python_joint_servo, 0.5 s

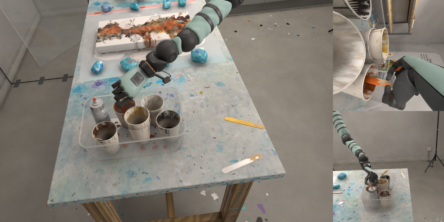R joints 3 41 41 12 -16 -58, 773 -120 1021, 44 -66 -60, 87 47 13, 5, tips 16 31 109, 22 58 111, 5 45 64, -12 43 57, -28 40 52. Torso joints 441. Base. Camera 1082 447 1637, -46 -48 -75, -67 74 -6
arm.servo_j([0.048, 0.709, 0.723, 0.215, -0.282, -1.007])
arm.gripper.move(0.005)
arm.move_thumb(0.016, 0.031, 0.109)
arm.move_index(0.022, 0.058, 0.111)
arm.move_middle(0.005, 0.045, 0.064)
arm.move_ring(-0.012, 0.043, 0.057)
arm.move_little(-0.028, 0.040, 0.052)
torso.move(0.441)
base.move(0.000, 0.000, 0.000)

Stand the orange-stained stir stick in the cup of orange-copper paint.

arm.servo_j([0.045, 0.704, 0.734, 0.218, -0.288, -1.008])
arm.gripper.move(0.007)
arm.move_thumb(0.016, 0.030, 0.109)
arm.move_index(0.022, 0.059, 0.111)
arm.move_little(-0.028, 0.039, 0.052)
